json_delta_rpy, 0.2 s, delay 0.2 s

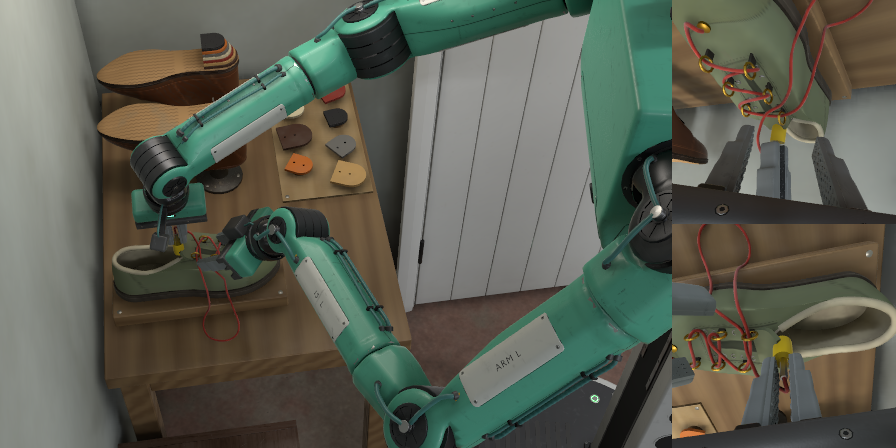R 750 -64 155, 4 -16 -99, 97 23 0, 10. L 679 -33 161, 69 -28 -66, 38 93 0, 50. Base. Camera 414 937 1450, 5 -63 -78, -100 -8 0

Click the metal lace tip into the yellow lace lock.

{"right": {"position": {"x": -4.8, "y": -10.3, "z": 27.3}, "grip": 0.21}, "left": {"position": {"x": -10.1, "y": 10.7, "z": 9.1}}}
